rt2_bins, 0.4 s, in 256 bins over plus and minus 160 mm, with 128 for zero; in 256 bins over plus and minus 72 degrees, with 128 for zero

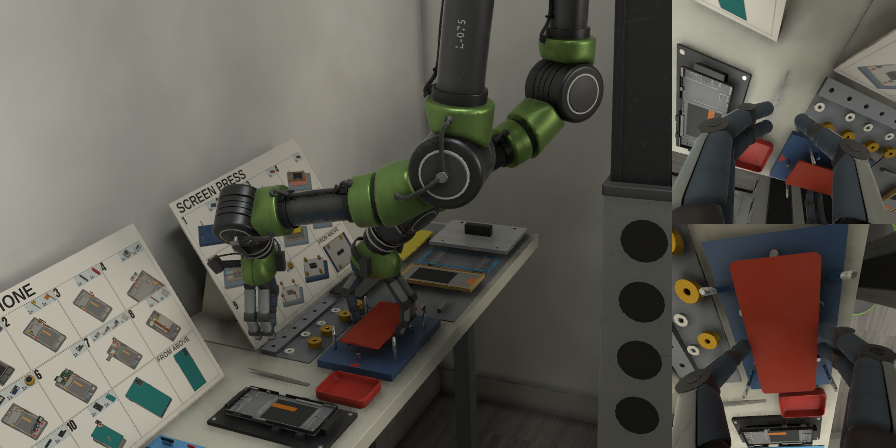R 335 56 853, 0 0 -100, -100 0 0, 72, tips 0 -45 146, 12 44 147, -12 44 147. L 465 208 893, 0 0 -100, 31 -95 0, 23, tips 0 21 146, 12 -20 147, -12 -20 147. Base. Camera -354 1346 1599, 47 -80 -36, -87 -48 -8

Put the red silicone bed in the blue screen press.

0 128 128 126 128 128 129 140 128 128 128 128 128 128 128 128 128 128 128 128 128 128 128 208 128 128 128 128 128 128 128 128 128 128 128 128
